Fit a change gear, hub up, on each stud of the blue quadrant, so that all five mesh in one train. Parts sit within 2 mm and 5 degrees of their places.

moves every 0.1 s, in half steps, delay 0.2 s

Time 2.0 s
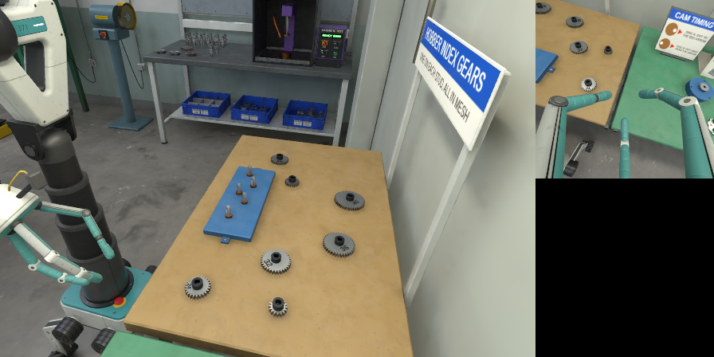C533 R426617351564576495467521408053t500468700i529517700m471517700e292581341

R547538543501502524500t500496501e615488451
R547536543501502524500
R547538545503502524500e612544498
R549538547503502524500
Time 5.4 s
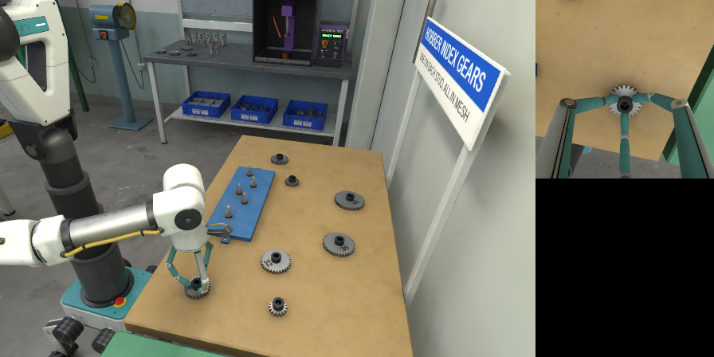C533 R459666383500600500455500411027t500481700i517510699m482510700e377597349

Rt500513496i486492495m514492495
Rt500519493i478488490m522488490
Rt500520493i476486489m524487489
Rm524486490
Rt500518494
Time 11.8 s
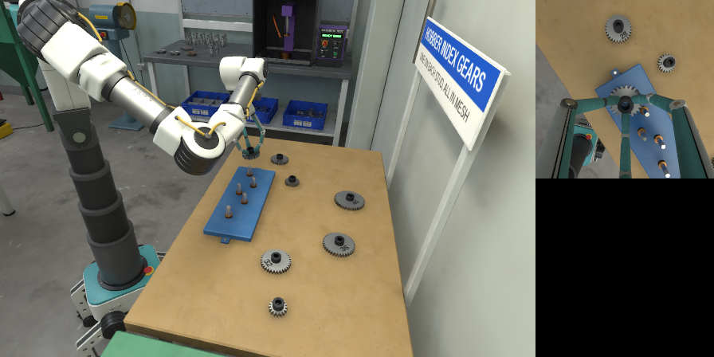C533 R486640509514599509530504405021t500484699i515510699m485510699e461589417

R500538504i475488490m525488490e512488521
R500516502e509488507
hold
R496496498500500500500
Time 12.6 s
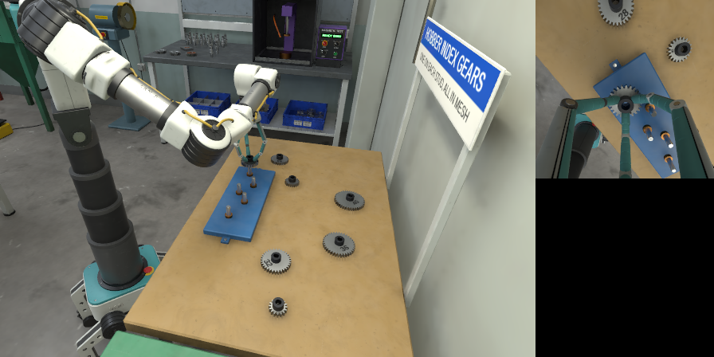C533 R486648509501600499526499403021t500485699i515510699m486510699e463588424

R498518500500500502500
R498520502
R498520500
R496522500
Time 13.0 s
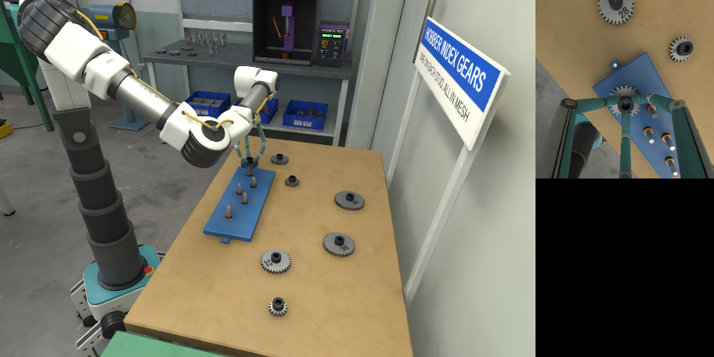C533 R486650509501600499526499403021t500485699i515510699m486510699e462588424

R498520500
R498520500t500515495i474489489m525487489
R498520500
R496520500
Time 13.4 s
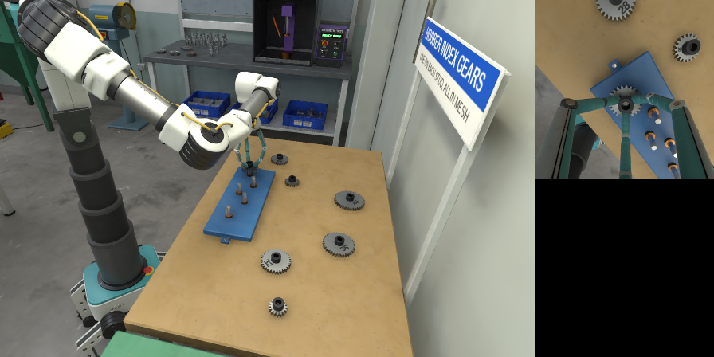C533 R486655509500600499526499403021t500485699i515510699m486510699e462590424

R496512500i474488489m524487490
hold
hold
hold
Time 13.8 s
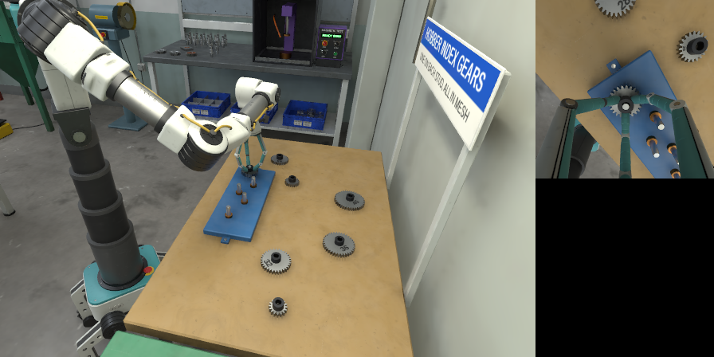C533 R486659509500600499526499403021t500485699i515510699m485510699e461591424

R498498500t500508498i486494496m513494496
R498500500t500499500i500500501m500500501
Ri501500500m499500500
R498496500t500499500i501501500m499501500
R496472500t500499500i501501499m499501499
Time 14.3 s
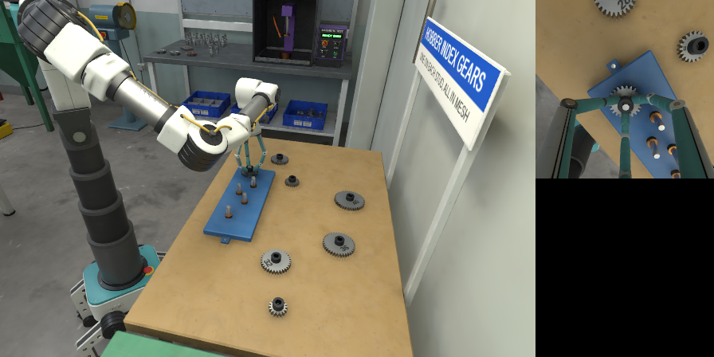C533 R486659509500600499526499403023t500484699i515511700m484510700e461591424

R500442498500500498500t500498499i502501499m498501499
R512426479507500487500t500491500i507503500m493504500
R525430457513502476500t500488500i509504500m491504500
R544452429517504470500t500490501e483472387
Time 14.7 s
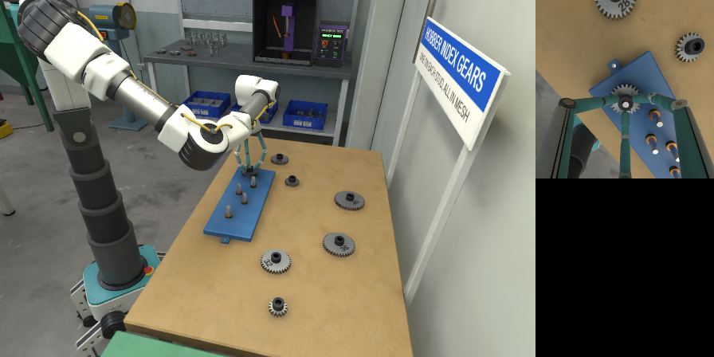C533 R486655509501600499526499403027t500482699i517512699m482511699e462590424

R559470411519506468500i504501500
R567486400514508466500
R571492398512508464500m499500500
R573496397506508467500
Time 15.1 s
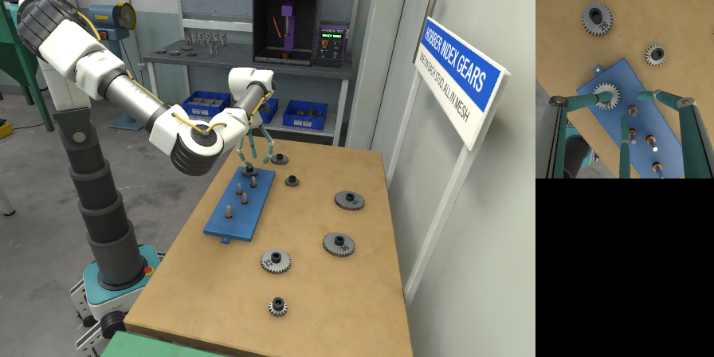C533 R494646499517598508524504403048t500469699i526516699m474515699e460584407

R577498399501508472500
R579498399496508480500
R581498398495510489500
R581498398493510493500
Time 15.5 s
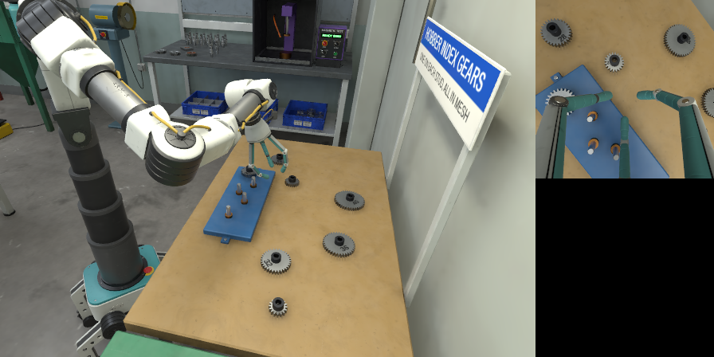C533 R509645481536592512520505402049t500469699i527515699m473515699e454575388

R581496398493510495500
R581496398493508495500
R581498398494508497500
R583500398493508507500
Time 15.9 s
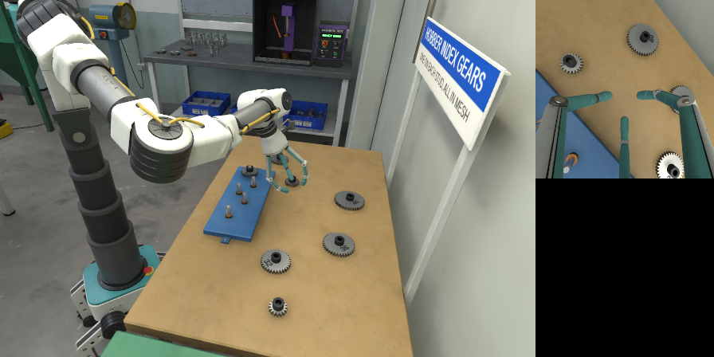C533 R525645462542590506515500401049t500469699i527515699m473515699e452568379

R584504402494508519500
R582508406497508530500
R579518411500508534500
R570532420500506536500
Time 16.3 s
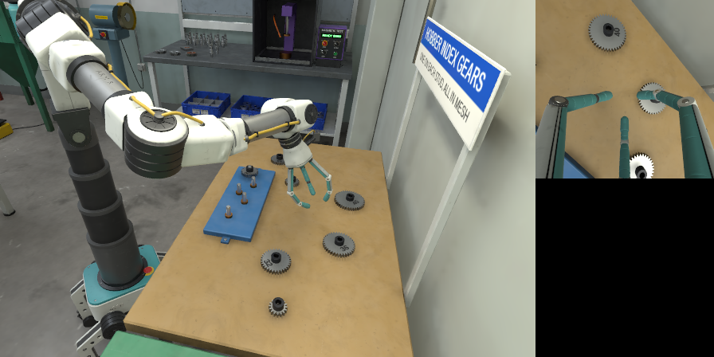C533 R540645443539592501510496401049t500469699i527515699m473515699e452564378

R561544431500504536500
R543556451500504536500
R529562469500502532500
R512550485499502524500
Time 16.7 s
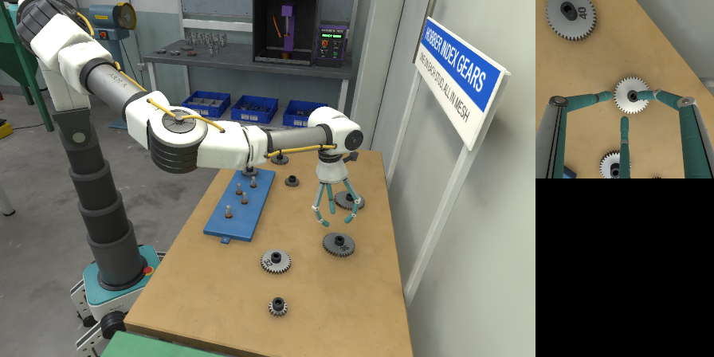C533 R552651428517599500507499400049t500469699i527515699m473515699e459568389

hold
R496506498
hold
hold
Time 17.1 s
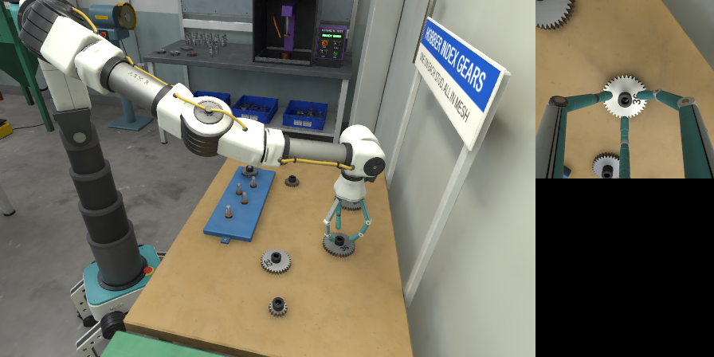C533 R556661424500600500506500400049t500469699i527515699m473515699e468569407

R496498500
R496506498500500500500t500505500i496498500m504498500
R496516496
R496522498t500505500i496498500m504498500
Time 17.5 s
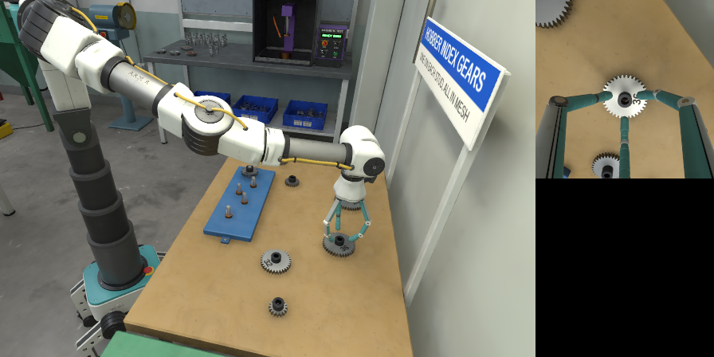C533 R556661424500600500505500400049t500469699i527515699m473515699e468569407

R496522500t500505500i496498500m504498500
R494514501t500505500i496498500
R494504501t500505500i496498500m504498500
Rt500505500i496498500m503498500
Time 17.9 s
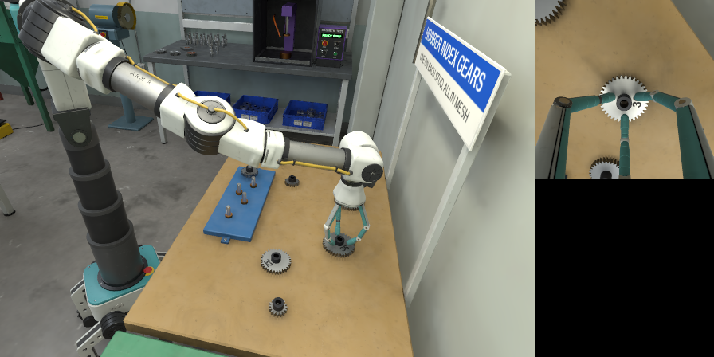C533 R556665424500600500506500400037t500476699i522513699m478513699e469570409

Rt500501500i496498500m503498500
Rt500499500i496498500m503498500
Ri501500500m503498500
Ri501500500m503498501
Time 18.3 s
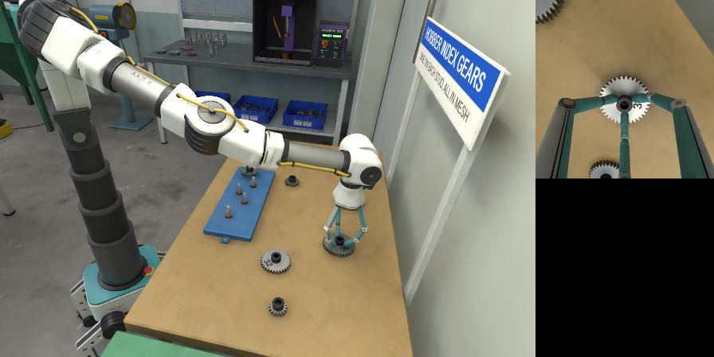C533 R556666424500600500506500400027t500480700i517510699m483510699e469570410

Rm504498501
Rt500505499i495497499m504498499
Rt500511497i487493496m511494495
Rt500511496i486492495m513493494
Rt500513496i485491494m515491494
Rt500514496i482489493m518489493
R496490500t500515495i481488492m519488492
R496472500
R496448500500500498500i482487492
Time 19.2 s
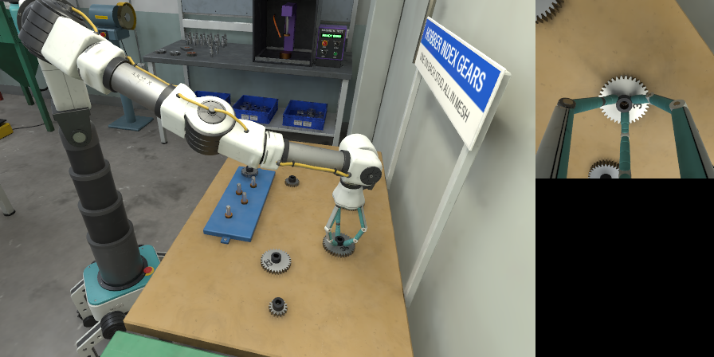C533 R555666423500600500506500400022t500481699i515510699m486508699e469571410

R494420501499500488500t500518494i479485491m521487491
R488400501497500476500t500521492i475483488m525485488
R470400517498500468500t500522492i473482487m526484487e447488389
R448412538498500466500
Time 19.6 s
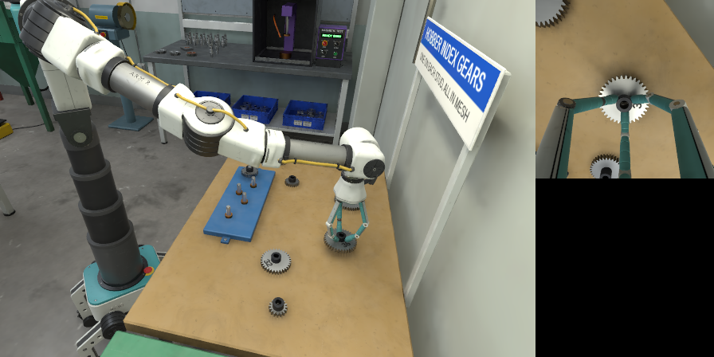C533 R556660423502600499506499400022t500481699i515509699m487508699e467569405

R429434564500500464500
R414452580500498464500
R403468591504498463500
R398480594508498467500
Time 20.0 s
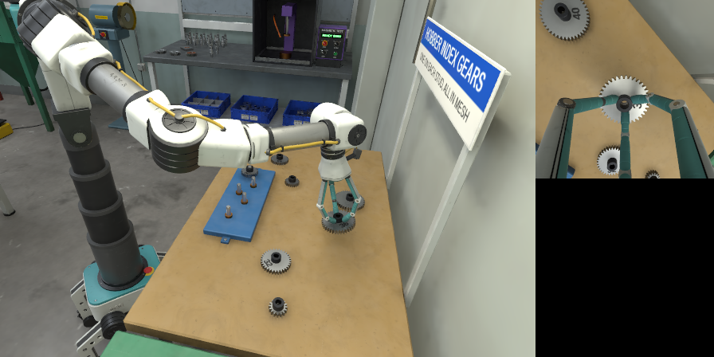C533 R551646428523597497505496400021t500482698i514509699m487508699e457566384

R398486596511498477500
R400490596511498491500
R402492595510498501500
R404494595509498505500
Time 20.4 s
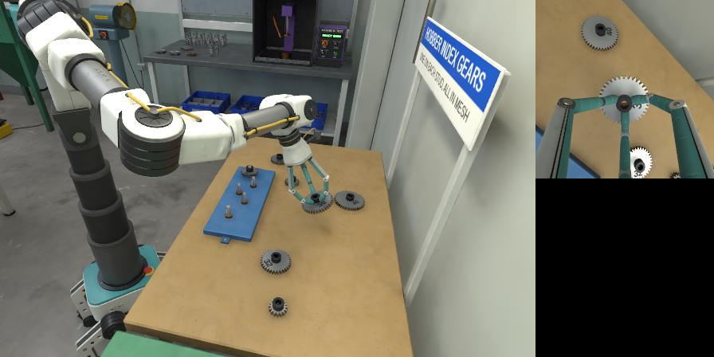C533 R535642444543590500505498400021t500482698i514509699m487508699e450561374

R406494595507498511500
R408494593506498517500
R412494592503498524500
R416496592497498530500
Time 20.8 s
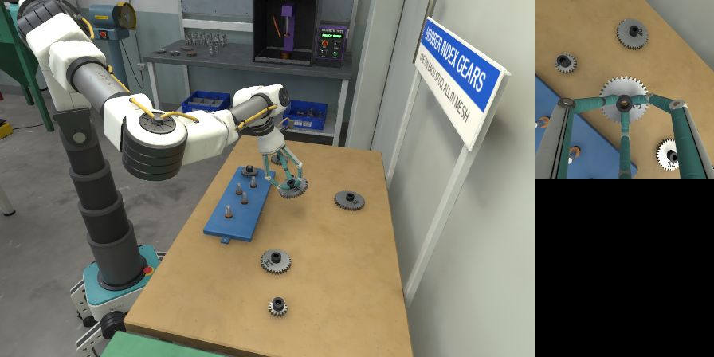C533 R518642461541591506506504400021t500482698i514510699m487508699e451565377

R421498589492500535500i474480486m525483488
R425502585490500537500
R432512576488500538500
R441524565490500537500
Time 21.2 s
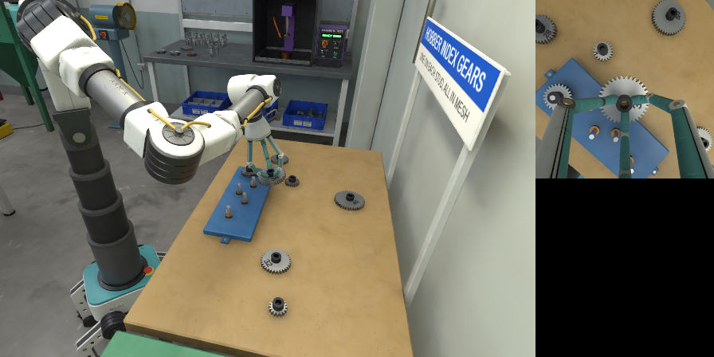C533 R503643477525597505506504400021t500482698i514509699m487508699e456575390

R459524547491500529500
R477514525
hold
hold
